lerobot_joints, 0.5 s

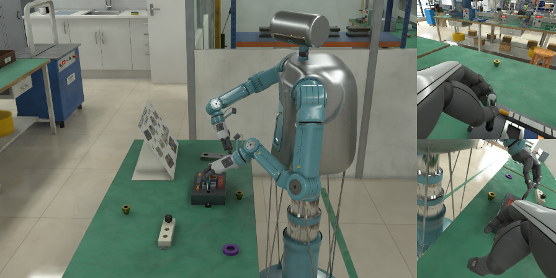R joints 46 56 -67 98 104 -69 -56, 323 -220 102, -34 -1 -94, 1 100 -1, 34, tips 15 13 124, 15 80 126, 6 43 74. L joints 4 22 -49 122 -33 -74 116, 407 84 126, 50 -47 -72, -70 -72 -2, 9, tips 15 -35 124, 24 -58 125, 7 -58 125. Torso joints 379. Base. Camera 308 1810 983, 5 -93 -38, -100 -5 -1
{"right_j1.pos": 45.9, "right_j2.pos": 55.8, "right_j3.pos": -66.6, "right_j4.pos": 97.8, "right_j5.pos": 104.1, "right_j6.pos": -69.2, "right_j7.pos": -56.1, "right_grip.pos": 36, "right_thumb_x.pos": 15.1, "right_thumb_y.pos": 12.7, "right_thumb_z.pos": 124.1, "right_index_x.pos": 15.3, "right_index_y.pos": 80.5, "right_index_z.pos": 125.5, "right_middle_x.pos": 6.2, "right_middle_y.pos": 43.4, "right_middle_z.pos": 73.9, "left_j1.pos": 4.1, "left_j2.pos": 21.8, "left_j3.pos": -49.3, "left_j4.pos": 122.4, "left_j5.pos": -32.8, "left_j6.pos": -74.5, "left_j7.pos": 116.1, "left_grip.pos": 9, "left_thumb_x.pos": 15.5, "left_thumb_y.pos": -34.6, "left_thumb_z.pos": 123.5, "left_index_x.pos": 24.2, "left_index_y.pos": -58.4, "left_index_z.pos": 124.5, "left_middle_x.pos": 6.7, "left_middle_y.pos": -58.2, "left_middle_z.pos": 125.0, "t1.pos": 378.6, "forward.pos": 0.0, "left.pos": 0.0, "turn_left.pos": 0.0}

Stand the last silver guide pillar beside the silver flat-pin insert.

{"right_j1.pos": 45.9, "right_j2.pos": 55.7, "right_j3.pos": -66.6, "right_j4.pos": 97.7, "right_j5.pos": 104.1, "right_j6.pos": -69.2, "right_j7.pos": -56.2, "right_grip.pos": 36, "right_thumb_x.pos": 15.1, "right_thumb_y.pos": 12.8, "right_thumb_z.pos": 124.1, "right_index_x.pos": 15.3, "right_index_y.pos": 81.2, "right_index_z.pos": 125.5, "right_middle_x.pos": 6.2, "right_middle_y.pos": 43.6, "right_middle_z.pos": 73.8, "left_j1.pos": 4.2, "left_j2.pos": 21.5, "left_j3.pos": -50.5, "left_j4.pos": 118.9, "left_j5.pos": -34.3, "left_j6.pos": -73.4, "left_j7.pos": 118.2, "left_grip.pos": 0, "left_thumb_x.pos": 17.1, "left_thumb_y.pos": -52.9, "left_thumb_z.pos": 116.5, "left_index_x.pos": 22.6, "left_index_y.pos": -50.5, "left_index_z.pos": 121.5, "left_middle_x.pos": 5.8, "left_middle_y.pos": -48.1, "left_middle_z.pos": 120.0, "t1.pos": 379.3, "forward.pos": 0.1, "left.pos": 0.0, "turn_left.pos": 0.0}
